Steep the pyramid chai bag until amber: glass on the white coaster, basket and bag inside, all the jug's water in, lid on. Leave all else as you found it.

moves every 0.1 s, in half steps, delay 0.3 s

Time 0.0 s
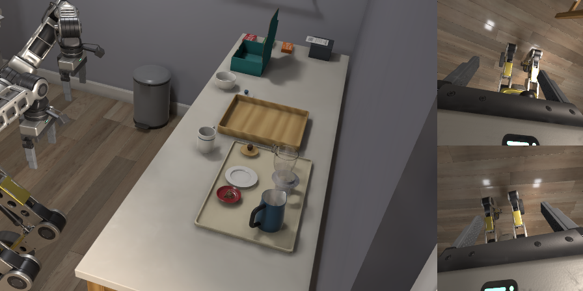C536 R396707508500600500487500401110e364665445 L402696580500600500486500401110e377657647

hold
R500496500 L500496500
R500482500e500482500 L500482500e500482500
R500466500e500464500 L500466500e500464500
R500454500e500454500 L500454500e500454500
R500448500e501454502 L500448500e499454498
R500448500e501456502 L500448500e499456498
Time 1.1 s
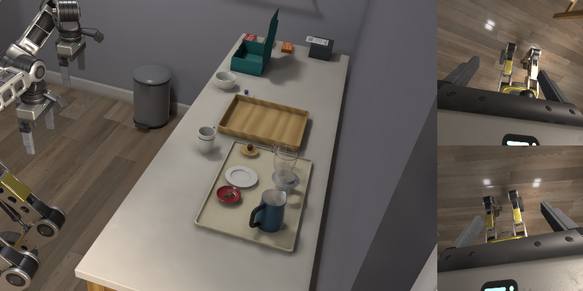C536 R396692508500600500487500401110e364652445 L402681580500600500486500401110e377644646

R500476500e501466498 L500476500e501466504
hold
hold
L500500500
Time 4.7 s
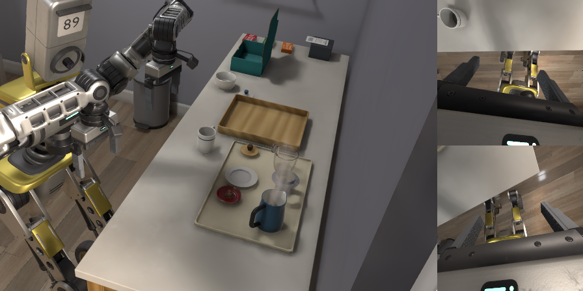C536 R441685474500600500447500415110e388643430 L477674537500600500446500416110e479635610

L501500502 B511500466
B508500476
R501500502 B504500487
R502500501 L501500502
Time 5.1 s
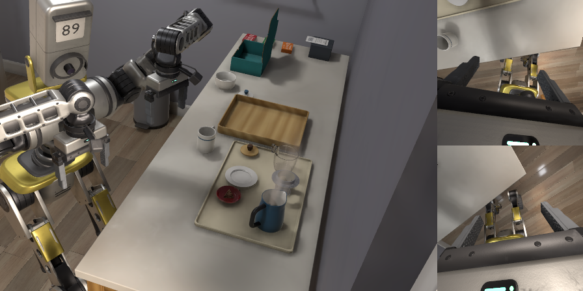C536 R436685463500600500435500424110e376643428 L480674520500600500435500424110e495635591

hold
hold
hold
hold
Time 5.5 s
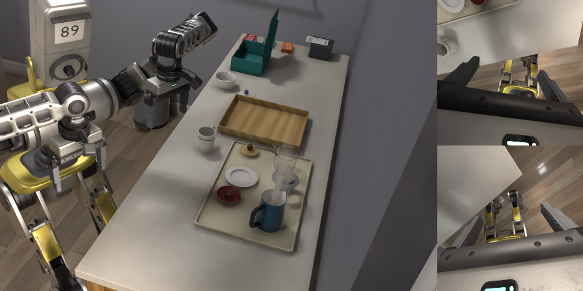C536 R434685461500600500432500427110e372643427 L481674517500600500432500427110e499635585

hold
L512506505500498500494
L527514513500494500500
L551526525500490500500
L570534534500486500500
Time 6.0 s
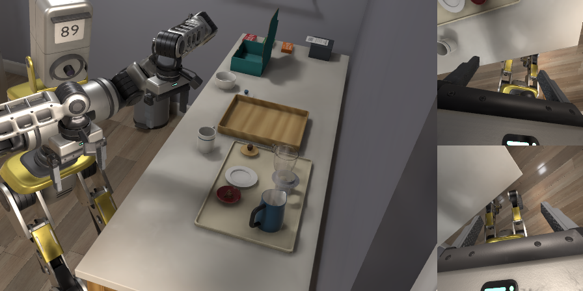C536 R434685461500600500432500426110e372643427 L481674517500600500432500427110e499635585

L582542540500484500500e517546547
L587544542500482500500e513548548
L589544544500482500500e512550544
L591544543502482499500
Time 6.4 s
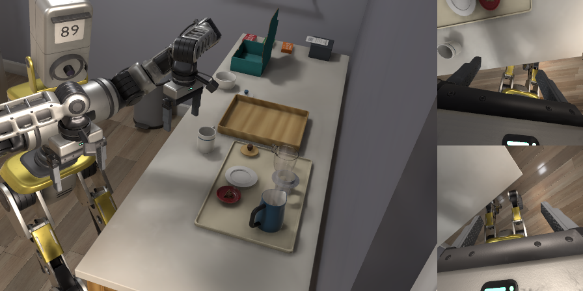C536 R434685461500600500432500426110e372643427 L493680523500600500439500421104e503641591

L589544544501482498500
L589544544499482498500
L589544544500482500500
L589546544502482499500e501530518
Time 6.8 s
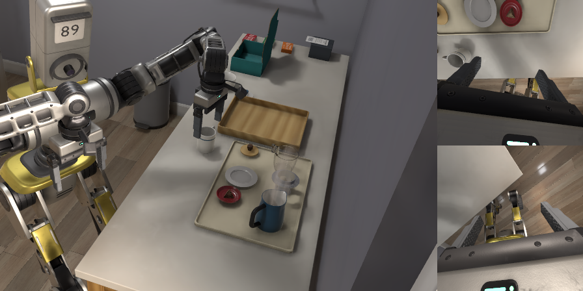C536 R434684461500600500432500426110e372643427 L512690532499600500450500414104e505652601

L588544542501482498500e500524515
L588542542499484498500e502520508
L591544543500484500500
L591544543499482498500
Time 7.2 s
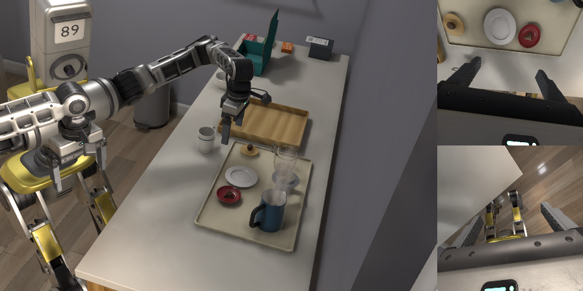C536 R434685461500600500432500427110e372643427 L534701543500600500463500407104e506663607

L588544542499482498500
L590544541499482498500
L590544541499482498500
L590542539499482498500e520514467
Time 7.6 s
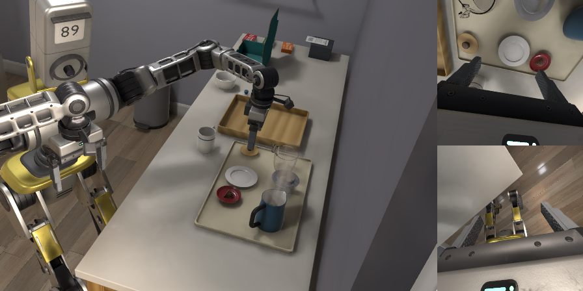C536 R434685461500600500432500426110e372643427 L551709551499600500474500403104e507666607

L585540538501484498500e526516458
L578538534501484498500e524516454
L558528523499488498500e518510460
L537516513499494498500
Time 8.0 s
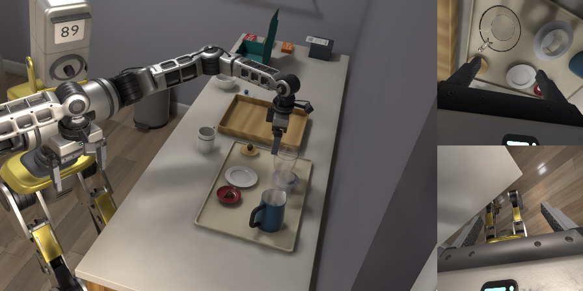C536 R434685461500600500432500427110e372643427 L570719560499600500487500401104e511668602

L519504503499498498500
hold
L501500498
hold
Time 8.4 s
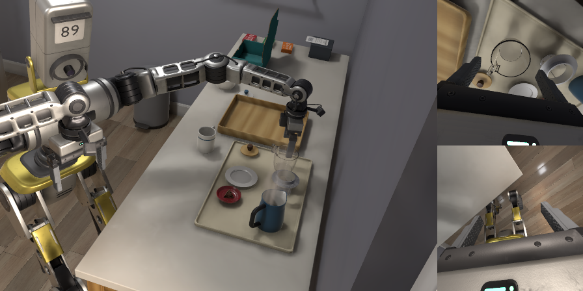C536 R434684461500600500432500426110e372643427 L581724565500600501495501400104e515671594

L500502500
L500510500
L500520500
L500536500
L500548500
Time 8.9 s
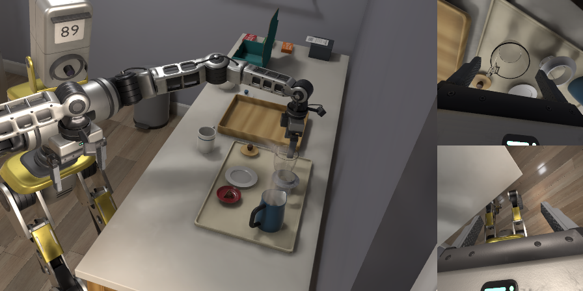C536 R434685461500600500432500426110e372643427 L582725565500600500495500400104e515671593

L498542501
L499528498
L499514498
L500506500
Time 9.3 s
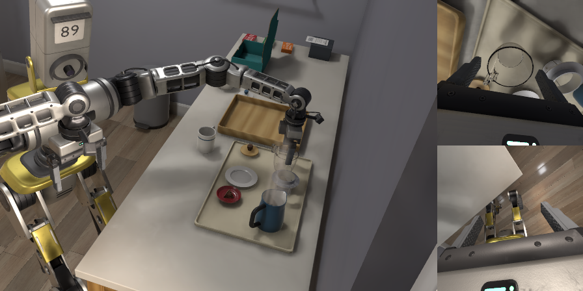C536 R434685461500600500432500426110e372643427 L581733565500600500495500400104e515674594

hold
L500502500
L500502500500500500460
L500500500500500500460
